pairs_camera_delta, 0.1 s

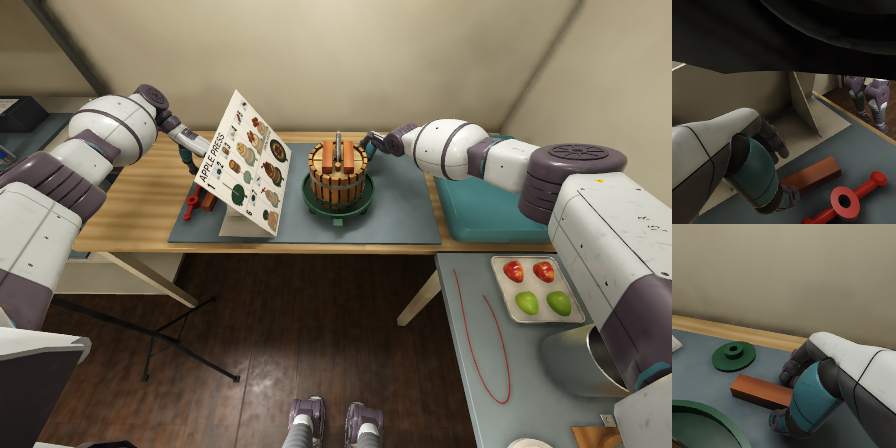R 97 -256 1005, -45 47 76, 6 -83 56, 47, tips 22 24 153, 30 91 155, 5 91 154. L -442 -168 878, -2 69 72, -99 -10 7, 47, tips 21 -24 154, 30 -91 155, 6 -91 154. Base. Head 6 56. Camera 733, 0 -56 -83

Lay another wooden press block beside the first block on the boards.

R: position x=+0 y=+0 z=+0 rotation rx=+0.0 ry=+0.1 rz=+0.0 grip=-1 thumb thumb_x=-1 thumb_y=+2 thumb_z=+0 index index_x=+0 index_y=-2 index_z=+0 middle middle_x=+1 middle_y=-1 middle_z=+0 | L: position x=+0 y=+0 z=+0 grip=-1 thumb thumb_x=+0 thumb_y=+0 thumb_z=+0 middle middle_x=+0 middle_y=+0 middle_z=+0 | base forward=+0 left=+0 turn_left=+0.0
